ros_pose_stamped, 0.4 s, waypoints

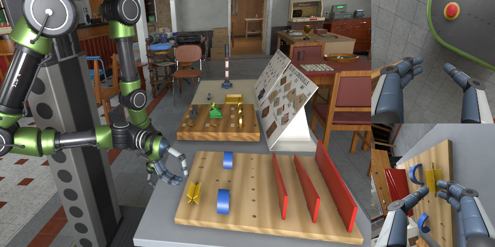R 378 -236 824, 67 -29 -69, -71 4 -71, 16, tips 0 -17 145, 12 16 146, -12 16 147. L 125 280 381, 22 -11 -97, -93 -34 -17, 40, tips 0 29 146, 12 -28 147, -12 -28 147. Base. Camera 533 -865 1284, -18 90 -40, 98 17 -7
right_pose: {position: {x: 0.3778, y: -0.2359, z: 0.8238}, orientation: {x: -0.596, y: 0.698, z: -0.355, w: 0.176}}
right_gripper: {position: 0.0156}
right_thumb: {thumb_x: 0.0000, thumb_y: -0.0169, thumb_z: 0.1453}
right_index: {index_x: 0.0115, index_y: 0.0158, index_z: 0.1464}
right_middle: {middle_x: -0.0115, middle_y: 0.0158, middle_z: 0.1466}
left_pose: {position: {x: 0.1254, y: 0.2804, z: 0.3813}, orientation: {x: -0.808, y: 0.576, z: -0.122, w: 0.018}}
left_gripper: {position: 0.0397}
left_thumb: {thumb_x: 0.0000, thumb_y: 0.0290, thumb_z: 0.1456}
left_index: {index_x: 0.0115, index_y: -0.0278, index_z: 0.1468}
left_middle: {middle_x: -0.0115, middle_y: -0.0278, middle_z: 0.1468}
base: {forward: 0.0000, left: 0.0000, turn_left: 0.000}

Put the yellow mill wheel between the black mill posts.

right_pose: {position: {x: 0.4047, y: -0.2473, z: 0.7932}, orientation: {x: -0.599, y: 0.696, z: -0.354, w: 0.178}}
right_gripper: {position: 0.0067}
right_thumb: {thumb_x: 0.0000, thumb_y: -0.0119, thumb_z: 0.1453}
right_index: {index_x: 0.0115, index_y: 0.0118, index_z: 0.1464}
right_middle: {middle_x: -0.0115, middle_y: 0.0108, middle_z: 0.1466}
left_pose: {position: {x: 0.1256, y: 0.2805, z: 0.3811}, orientation: {x: -0.808, y: 0.576, z: -0.122, w: 0.017}}
left_gripper: {position: 0.0401}
left_thumb: {thumb_x: 0.0000, thumb_y: 0.0289, thumb_z: 0.1459}
left_index: {index_x: 0.0115, index_y: -0.0282, index_z: 0.1469}
left_middle: {middle_x: -0.0115, middle_y: -0.0282, middle_z: 0.1469}
